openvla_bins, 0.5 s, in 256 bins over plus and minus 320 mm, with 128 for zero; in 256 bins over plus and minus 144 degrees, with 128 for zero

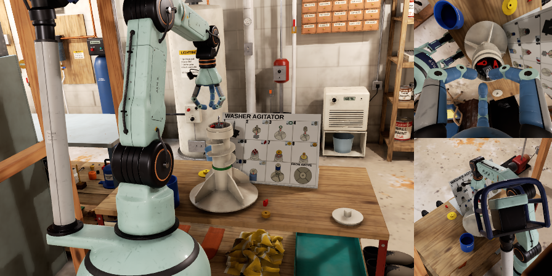R 12 -107 1276, 7 94 33, 95 -16 27, 23, tips 0 -20 133, 17 10 132, -17 10 132. Base. Camera 1409, -7 -94 -33

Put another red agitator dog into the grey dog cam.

172 155 111 129 152 138 42 128 128 128 128 128 128 128 128 128 128 128 128
